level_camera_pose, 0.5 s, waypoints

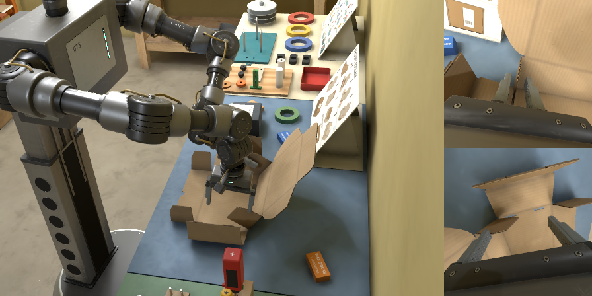R -33 998 1042, -11 99 3, -97 -11 20, 110. L 50 1040 1285, 83 54 -17, -20 0 -98, 26. Base. Camera 1103, -3 61 79, 100 6 0
R492749511489599503403489520110 L513760571583554483480500402026 B500500500

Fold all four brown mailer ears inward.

R490751511486599504403486519110 L511758571571568485480500402026
